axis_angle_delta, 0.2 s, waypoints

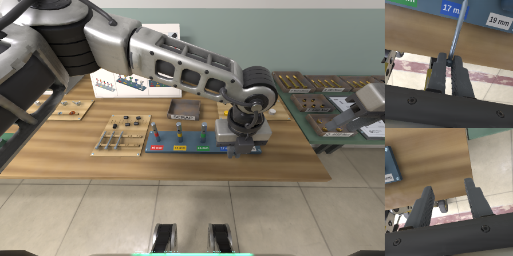R 347 -378 165, 21 0 -98, -1 -100 0, 44. L 314 -116 84, 0 -7 -100, -1 -100 7, 9. Base. Head 0 50. Camera 117 0 429, 64 0 -77, 0 -100 0

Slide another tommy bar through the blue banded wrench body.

left position: 0.6 0.0 0.0; gripper: 0.0
base: 0.0 0.0 0.0
